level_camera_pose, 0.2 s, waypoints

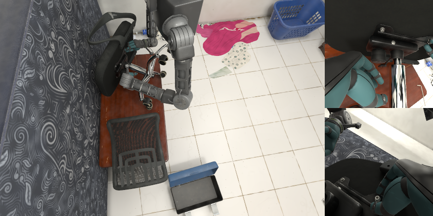R -249 1154 865, -92 17 -36, -4 -94 -34, 10, tips 15 29 124, 15 65 125, 7 42 73, -10 41 66. L -190 1173 677, 53 62 58, 82 -55 -17, 22, tips 15 -29 124, 21 -66 126, 4 -66 125, -12 -66 122. Base. Camera 1839, 1 94 34, 100 -1 0
R438789466408517464496406466010t500500500i500500500m500500500r500500500 L452793419553562558582445483022t500500500i500500500m500500500r500500500 B500500500

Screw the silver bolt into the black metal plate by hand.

R438788466412542479482428433010t500499500m499501501 Lm500500499r500501500
